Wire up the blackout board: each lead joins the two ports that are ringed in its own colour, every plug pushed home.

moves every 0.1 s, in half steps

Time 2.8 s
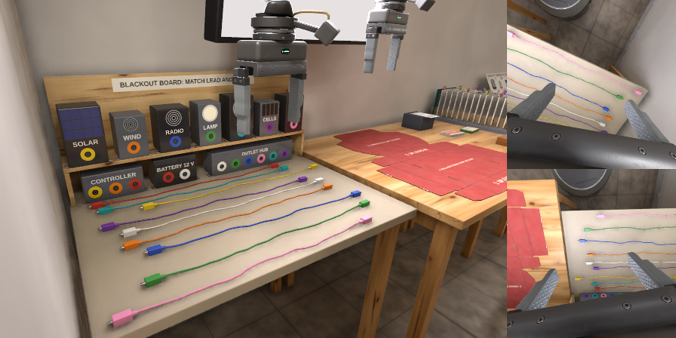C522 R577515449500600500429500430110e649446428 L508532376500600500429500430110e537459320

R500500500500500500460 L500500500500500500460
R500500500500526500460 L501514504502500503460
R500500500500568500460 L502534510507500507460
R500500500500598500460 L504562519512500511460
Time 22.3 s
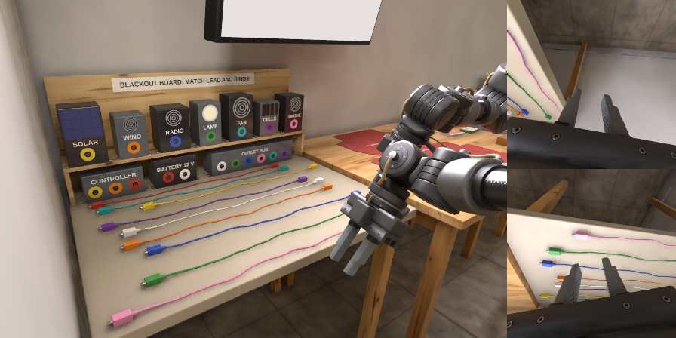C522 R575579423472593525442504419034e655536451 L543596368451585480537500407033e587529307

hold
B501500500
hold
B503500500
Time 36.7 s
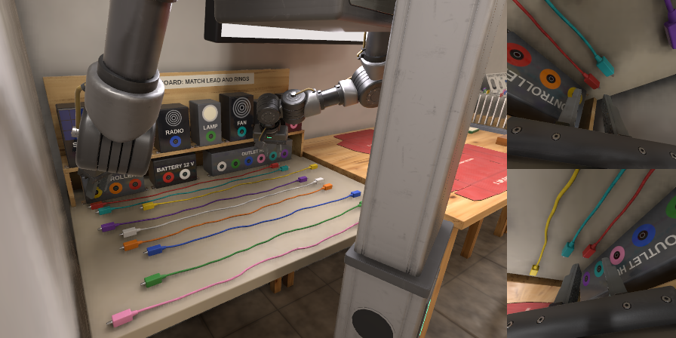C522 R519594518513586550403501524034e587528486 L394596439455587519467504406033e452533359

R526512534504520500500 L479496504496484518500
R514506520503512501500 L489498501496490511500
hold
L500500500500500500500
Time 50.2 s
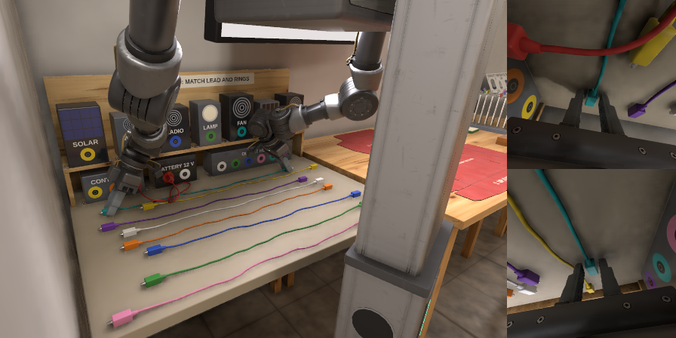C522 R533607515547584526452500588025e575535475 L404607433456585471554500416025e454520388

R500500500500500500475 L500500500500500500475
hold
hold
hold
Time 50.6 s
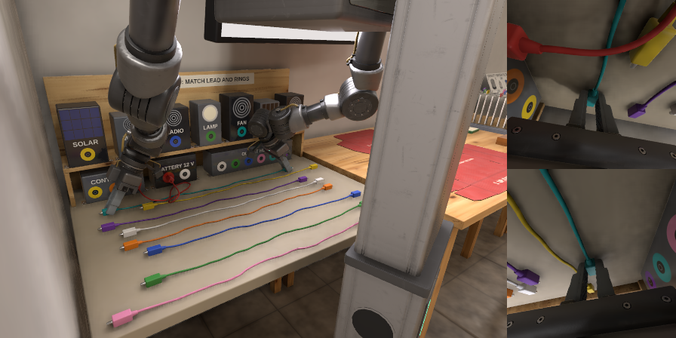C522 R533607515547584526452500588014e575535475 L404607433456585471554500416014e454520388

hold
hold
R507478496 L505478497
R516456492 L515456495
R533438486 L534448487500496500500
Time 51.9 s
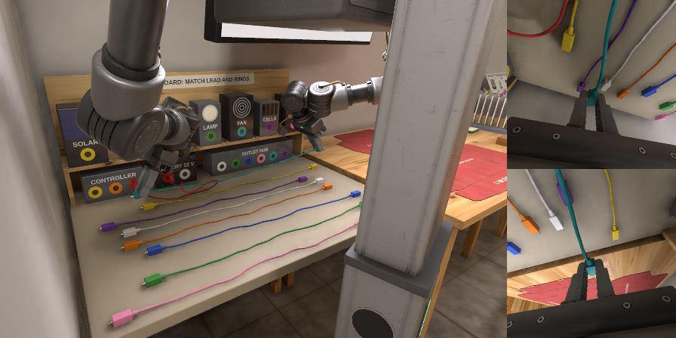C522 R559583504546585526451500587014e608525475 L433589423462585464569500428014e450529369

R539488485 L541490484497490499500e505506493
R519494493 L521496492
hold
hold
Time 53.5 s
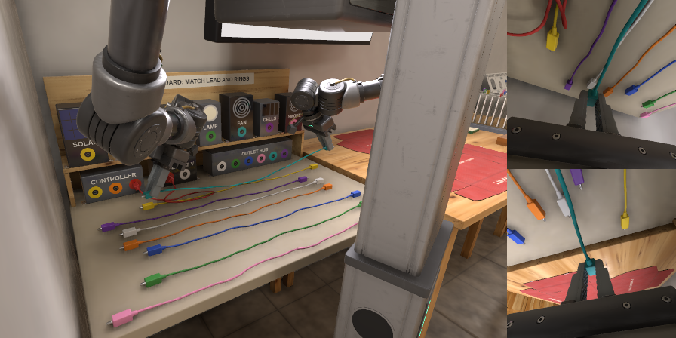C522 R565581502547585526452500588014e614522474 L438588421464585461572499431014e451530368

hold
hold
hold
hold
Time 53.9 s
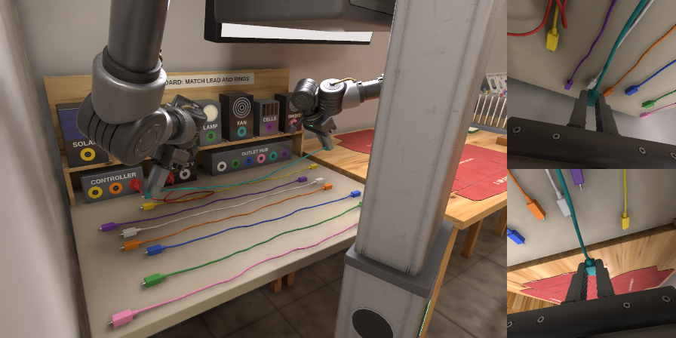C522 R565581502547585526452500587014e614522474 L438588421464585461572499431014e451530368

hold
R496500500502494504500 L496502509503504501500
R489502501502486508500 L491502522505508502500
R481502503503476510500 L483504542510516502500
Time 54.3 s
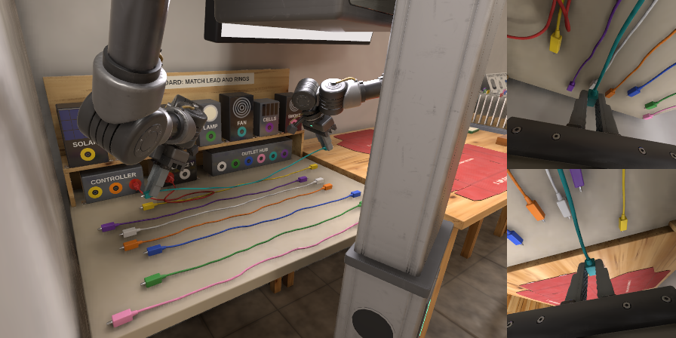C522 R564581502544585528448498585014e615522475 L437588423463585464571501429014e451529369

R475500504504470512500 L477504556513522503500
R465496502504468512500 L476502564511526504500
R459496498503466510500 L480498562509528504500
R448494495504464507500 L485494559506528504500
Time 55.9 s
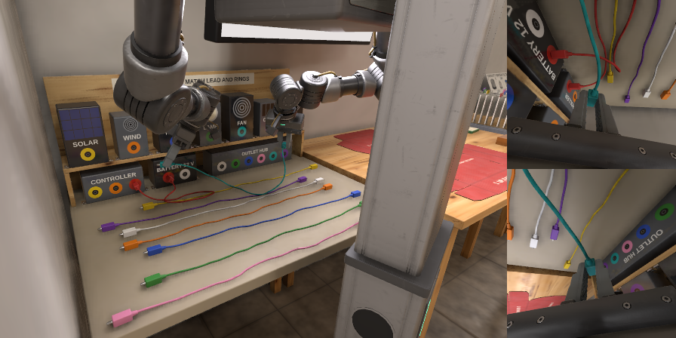C522 R527578496508587549404493527014e598524487 L439581456449585488522500402014e458522387

hold
B500500501
B500500510
B500500526
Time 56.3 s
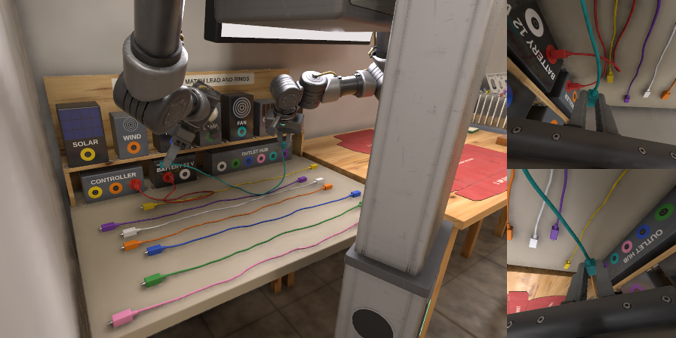C522 R526578496507587549404493527014e597524488 L438581455449585488523500403014e457522386

R497498499 B500500544
R495498498 L496500497 B500500558
L496500495 B500500566
B500500567
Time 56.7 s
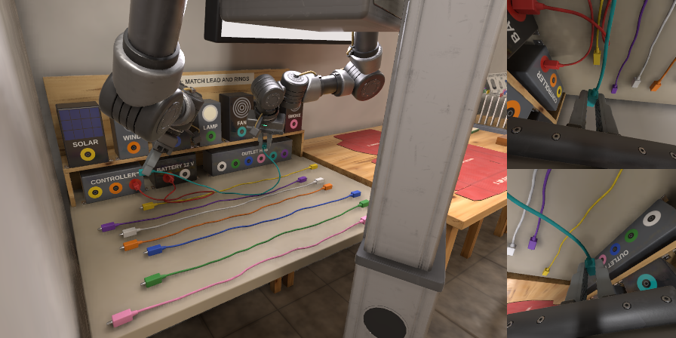C522 R507578493500587550401493512014e579524495 L427581438451585480538500407014e457522373

R499500498 B500500559
R502500499 B500500549
B500500532
R502500502 L503500504 B499500514
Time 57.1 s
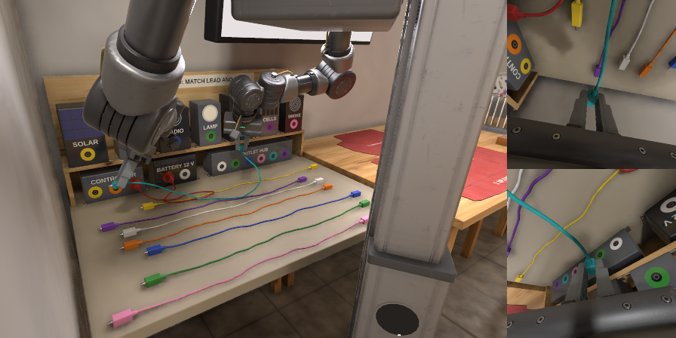C522 R490578486493587550400493497014e561524499 L419581421455585473551500414014e458522361

R504500501 B492500502
R504500501 B478500499
L504496499 B462500499
B450500499
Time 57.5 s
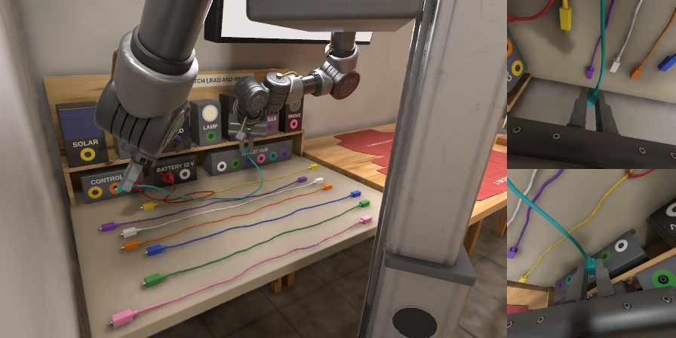C522 R497579484493587549400494497014e569524496 L426582418456585473551499414014e466522358

B443500499
B440500499
B445500500
B455500500
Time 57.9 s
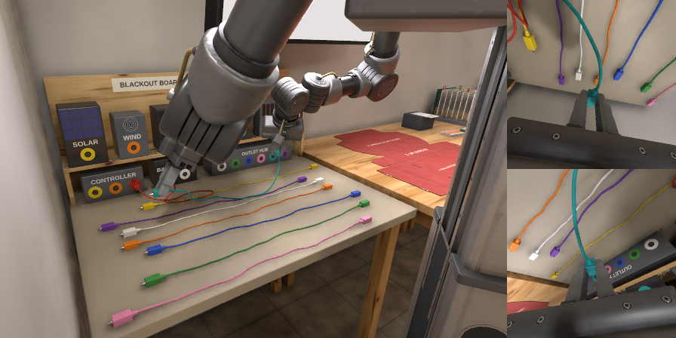C522 R519578476492586550400493497014e591524488 L448581411455585473551500414014e489522350

B467500500
B483500500
R494502501500500498500 B495500496
B501500486
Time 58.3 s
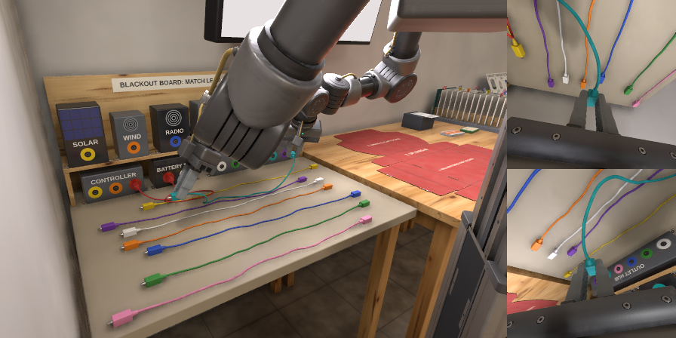C522 R530578472492586550400493497014e600524485 L459581407454585473551500414014e497522347

B501500472
R502500502 L503500504 B500500458
R508498500 B500500447
B500500438
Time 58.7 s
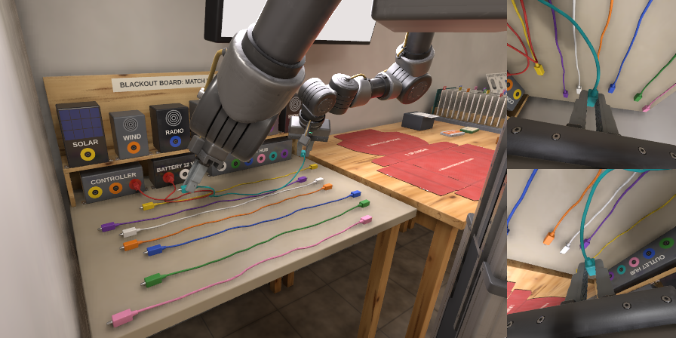C522 R542578478498587550401494508014e613524482 L464582421452585478541500409014e496522357

R502500499 B500500430
L496502501 B500500425
R500500500 B500500422
L503498501 B500500421
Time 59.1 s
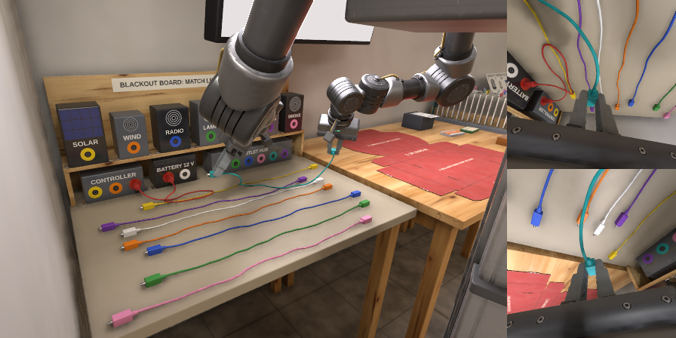C522 R567578483509587549405494529014e638524472 L478582444449585489521500402014e497522375

B500500424
B500500428
B500500433
B500500441
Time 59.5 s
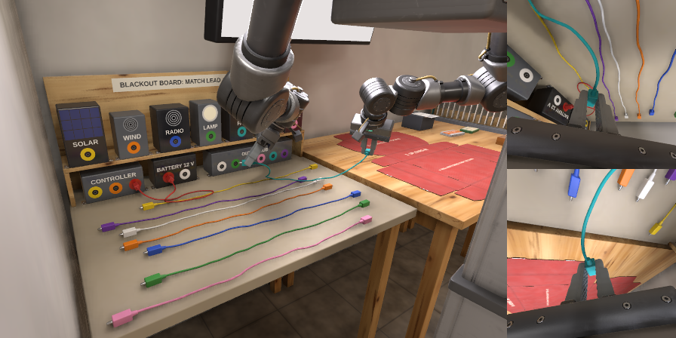C522 R594578483519587546413493549014e660523457 L499581464447585500499500400014e501522392

B500500453
L499500499 B500500464
R497498500 L497500497 B500500477
hold
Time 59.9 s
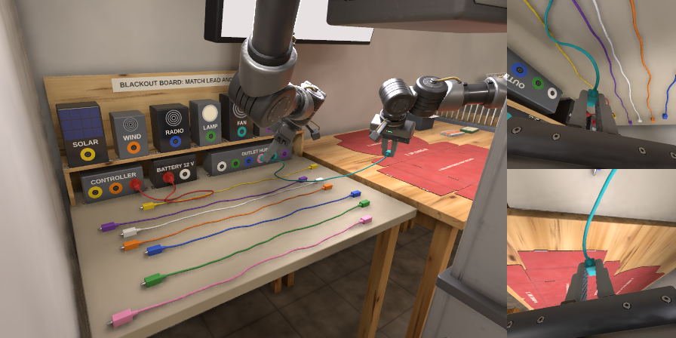C522 R607578480524587544419493558014e670524447 L511581472448585506488500401014e505522401

R496500502
R497500500
L499500499
hold
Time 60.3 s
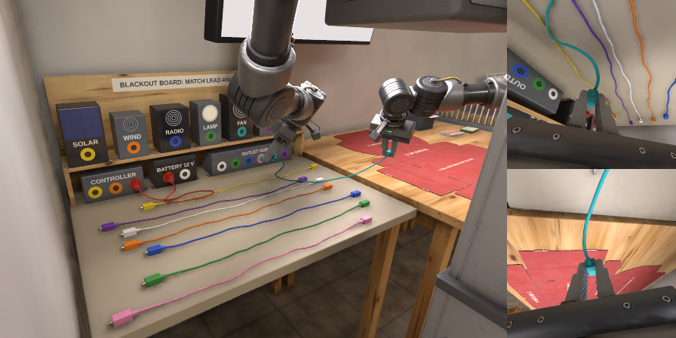C522 R606578480524587544419493558014e670524447 L510582472448585506488500401014e505522401

hold
hold
hold
R485498513499492501500 L497494497500506497500
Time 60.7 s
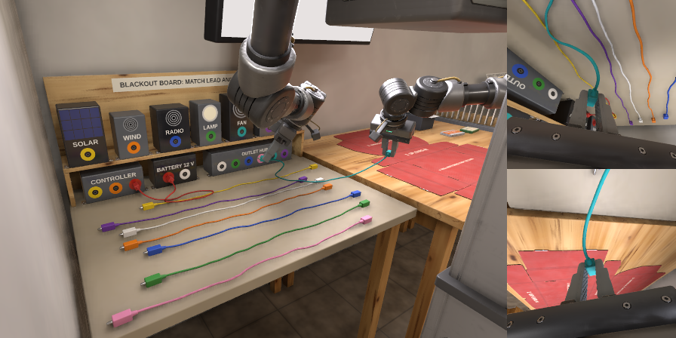C522 R606578480524587544419493558014e670524447 L510581472448585506488500401014e504522401

R467496526500482503500 L494488497497514494500
R443494543499472504500 L491484497494522492500
R428494553499464504500 L489484500495528490500
R415496560497460506500 L486484506495530490500
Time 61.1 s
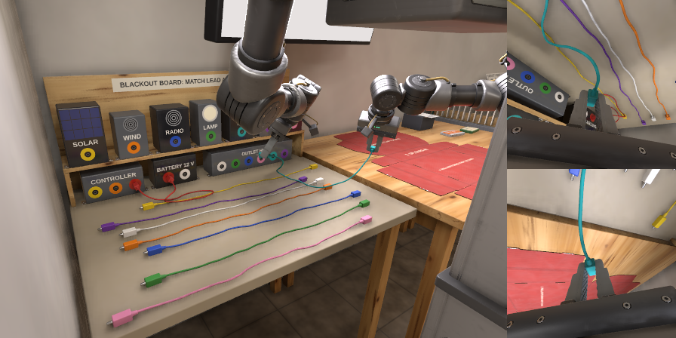C522 R597577488514588546410492543014e665527447 L509579472454588511474498404014e500524397

R410496561499460507500 L483484509495530490500
R403500559500458506500 L486486515495532490500
R397502560500458506500 L486490517497532492500
R393508558499458504500 L487492523498532493500
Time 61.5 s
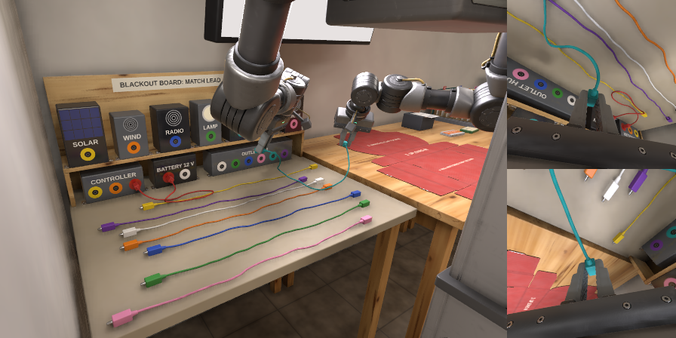C522 R577577501498588547402489516014e650533445 L506576474463591518453498412014e497527393

R391514554499460504500 L485494527500532492500
R393520550502460504500 L485494533501532493500
R392528547503460506500e426492540 L486494539503532494500
R398538541503460506500e436484547 L487494546506532500500
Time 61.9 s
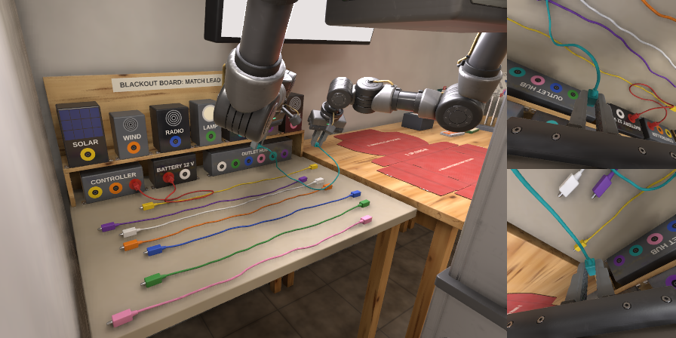C522 R553583513481588544402486484014e632535449 L502574482473593526432501427014e498527392

R399546537503458506500e439480550 L487494554509532503500
R407556528504458507500 L486494561510530507500
R414564521506460508500 L486492564513526510500
R431566515507466507500 L492490561515520514500
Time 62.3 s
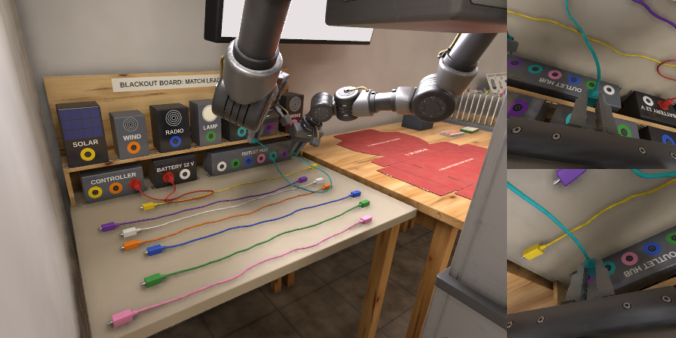C522 R536593518466586540410483460014e620531458 L500574493475590537420502441014e497524397

R447558510506472505500 L496490551515514514500
R469536504504482504500 L498494531510508510500
hold
hold
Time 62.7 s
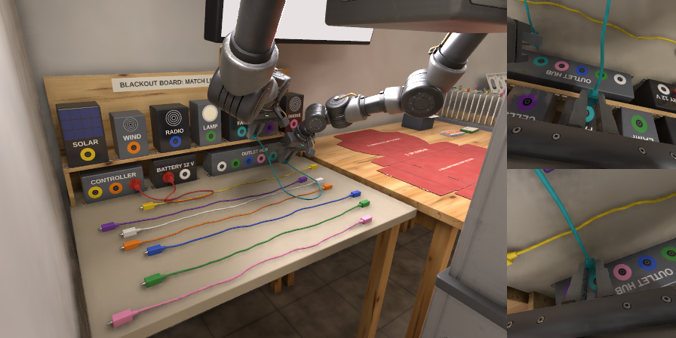C522 R528601519459583537417483447014e613529461 L499572500472585545416500446014e495520401

L500498497
hold
hold
R492502514 L492500512499500501500
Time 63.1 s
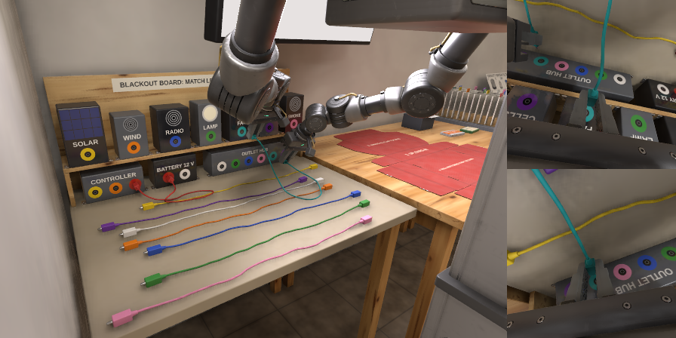C522 R528601519459583537417483447014e613529461 L499572500472585545416500446014e495520400

R484502526 L484498526
R480500533 L480498533
R481500532 L478500532
R484498526 L482500525
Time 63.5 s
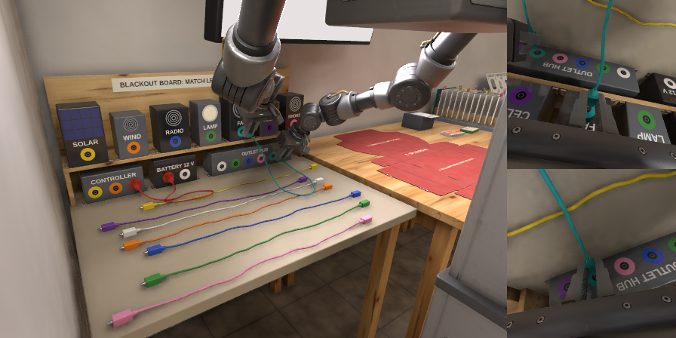C522 R524601526459583537417482447014e606525464 L495572507471585544416500446014e496516406

R486498520 L489496520
R488498519 L489498517
R488500519 L488498519
R487500523 L485498522500500500500
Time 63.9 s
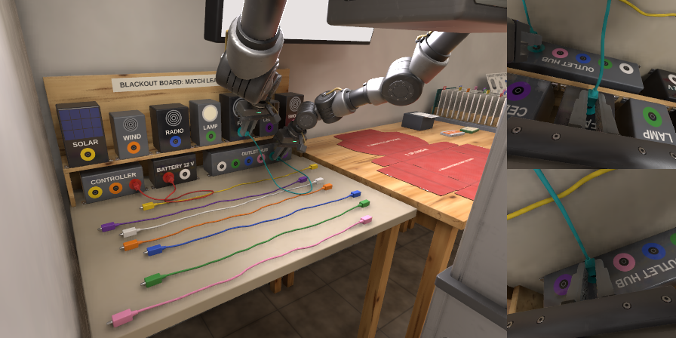C522 R523601528459584536417483447014e601522467 L493572509472585544416499446014e497513410

R484500529 L484498526
R483500533 L483500530
R481500535 L481500532
R483500530 L484500526
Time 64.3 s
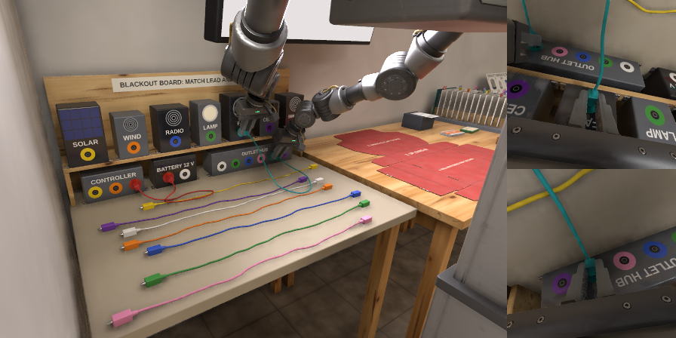C522 R522601529460584536417483447014e596519468 L493572511472586542416499446014e499509413

hold
hold
R492500517 L492500514
R499500507 L497500506
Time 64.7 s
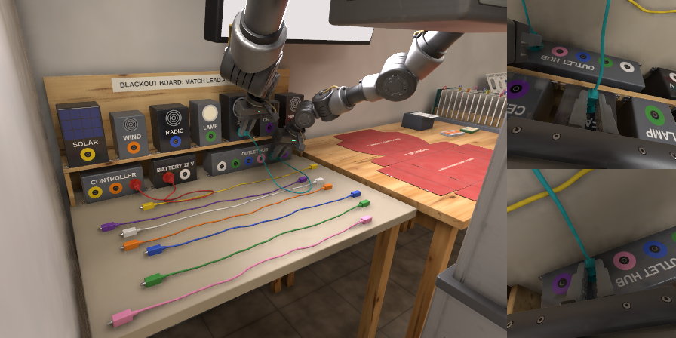C522 R522601529460584536417483447014e597520468 L493572511472586543416499446014e499510413

R499500504 L499500504
R499500504501500501511 L497500503503500500511
hold
hold
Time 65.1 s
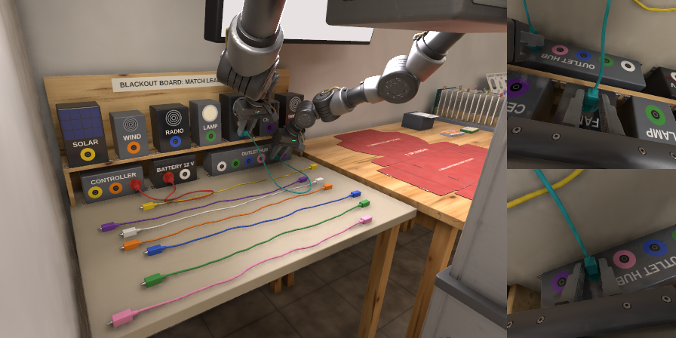C522 R522601530459584536417483447025e599521468 L492572511472585544416500446025e498511411

hold
hold
hold
hold
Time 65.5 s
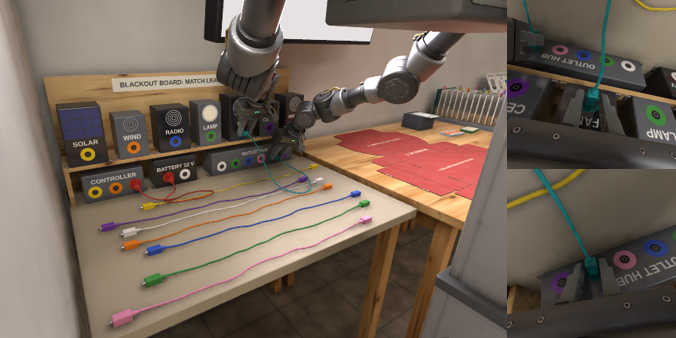C522 R522601530459583537417483447025e599521467 L492572511472585544416500446025e498512411

L500500500
hold
hold
R507490493 L505490491
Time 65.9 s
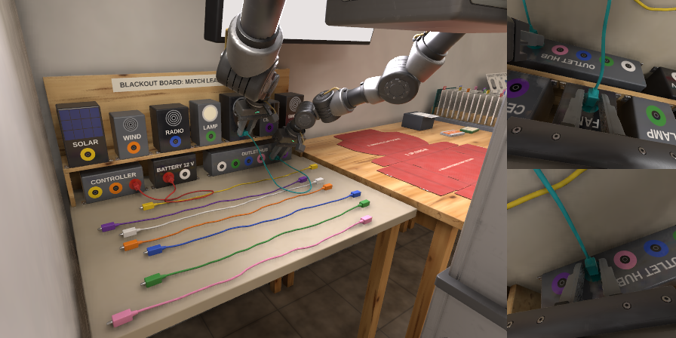C522 R522601530459584537417483447025e599521467 L492572511472585544416500446025e498512411

R514480483 L511480483
R526470472500504500500 L515472467501498501500
R531466464499506499500e565526484 L514470456501494501500
R536472462494516497500 L495484441500486500500
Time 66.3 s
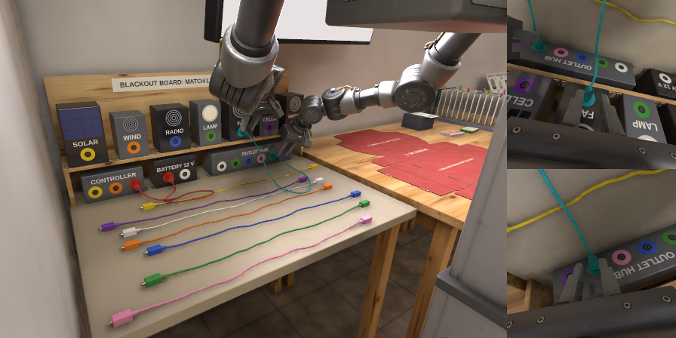C522 R527595524461584538415483450025e610526464 L495567504470585544417500444025e495517405

R534482466491524495500 L474502431500476497500
R534492466487532493500 L454520424500468497500
R532496467487534490500 L445526421501464499500
R532496467488538492500 L441528417501462499500
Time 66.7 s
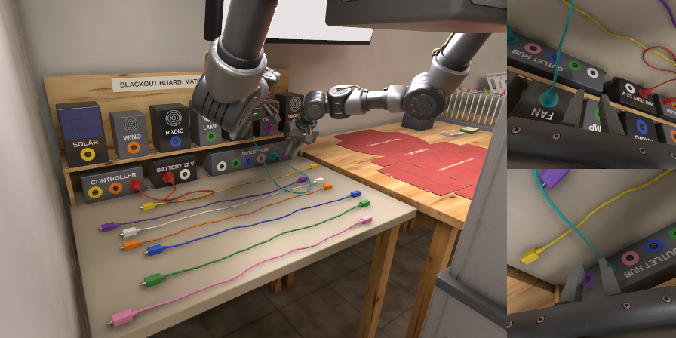C522 R534593517474589537405484471025e614530459 L486570488462585537432502427025e489523394

R532496467491538492500 L441526417499462499500
R533498465491538492500 L438524417499462499500
R529498467493536490500 L440524418499462499500
R527500468495538490500 L437524418499462499500
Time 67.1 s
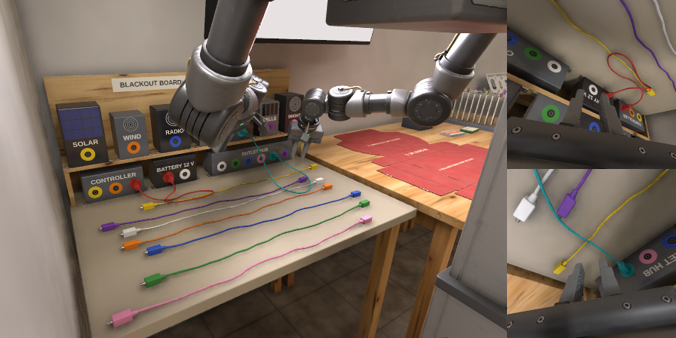C522 R541592510489592537401489499025e614533453 L473575471455586525454502411025e481527383

R525500468497538492500 L437526418497462500500
R525502468497538492500 L434524418497462500500
R523502470500538492500 L437524418497464500500
R522502471503538491500 L437524418497462500500
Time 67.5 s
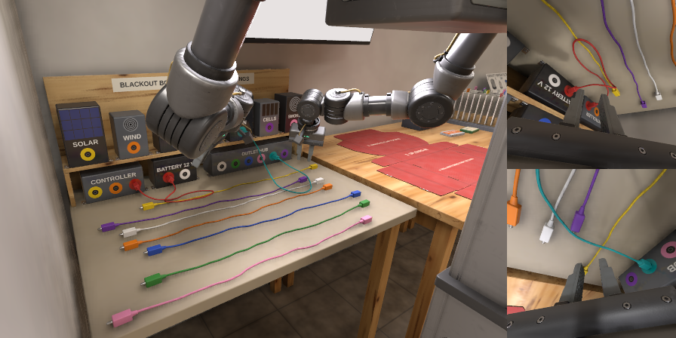C522 R545593504503593537403494523025e614534452 L462580456451586513476501403025e475528373

R522502471503538491500 L437524421497462500500
R520502473501538493500 L435524420497462500500
R520504473503538491500 L438524420499462501500
R519506474505538491500 L440526418499462501500
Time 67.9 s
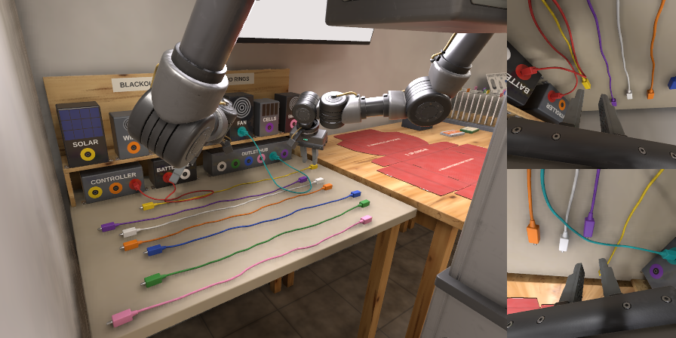C522 R550593498520591536414499551025e612533453 L447585438450586497506500400025e471529365

R518506475505538491500 L443526421499464501500
R519506477505538491500 L444526422497462503500
R519506477507538493500 L445526424497462503500
R518506478507538493500 L450528425499462501500
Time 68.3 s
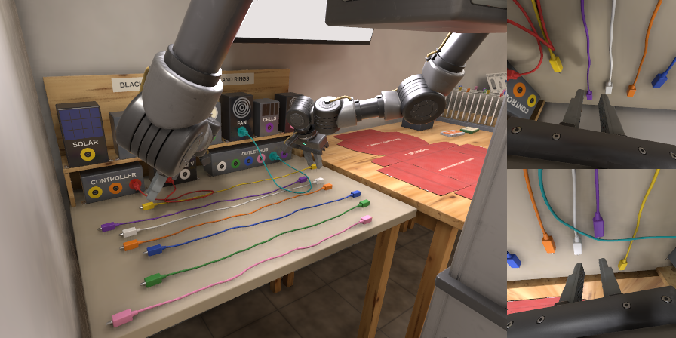C522 R553595494533589533428500570025e608532454 L437590424451586484529499404025e469530358

R518506478507536493500 L454528426499464501500
R515504481505532491500 L460524437500468503500
R511504486504524493500 L469518451500474503500
R505502491503514497500 L482510472
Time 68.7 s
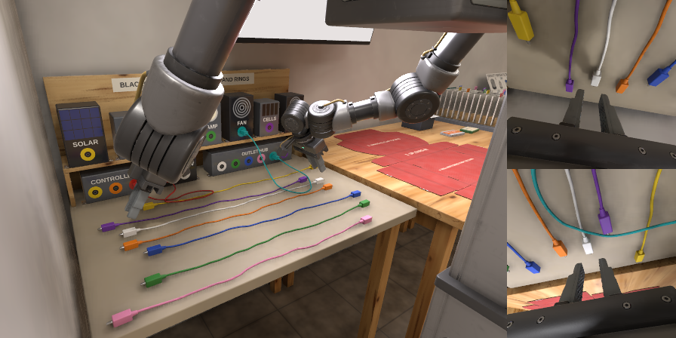C522 R556596490545585528447500585025e603531454 L428596410455585472552499414025e470531354

L494504489500494500500
hold
hold
hold
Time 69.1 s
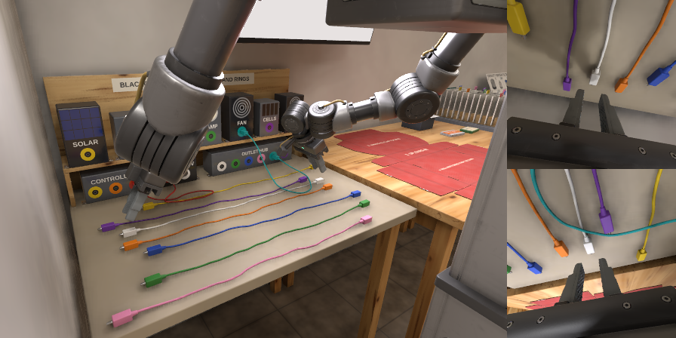C522 R557596490545585527448500585025e603531454 L428596409456585472553499415025e470531354

R501516501 L500516500500498500500
R501532501 L500534497500494500500e514506511
R501544501 L503544497500492500500
R500542500 L501542499500494500500
